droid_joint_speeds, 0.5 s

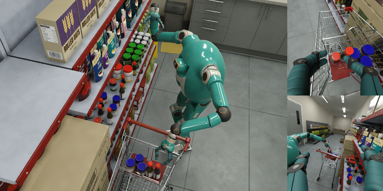R joints 42 52 43 123 -57 85 -103, 300 -242 1330, 31 95 -7, 94 -29 20, 126, tips 0 -75 146, 12 74 147, -12 74 147. L joints 23 91 -32 93 -125 51 -26, 475 629 905, 48 37 -80, 61 -79 0, 40, tips 0 29 145, 12 -28 147, -12 -28 147. Torso joints 484. Base. Camera 832 1385 2412, -19 -65 -74, -97 25 3

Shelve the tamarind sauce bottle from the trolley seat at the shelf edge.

[0.00, 0.00, 0.00, 0.00, 0.00, 0.00, 0.00, 0.00, 0.000, 0.000, 0.000, 0.000, 0.000, 0.000, 0.000, 0.000, 0.000, 0.05, -0.22, -0.07, -0.20, -0.14, -0.06, -0.06, 0.68, 0.000, 0.000, 0.000, 0.000, 0.000, 0.000, 0.000, 0.000, 0.000, 0.000, 0.000, 0.000, 0.000]
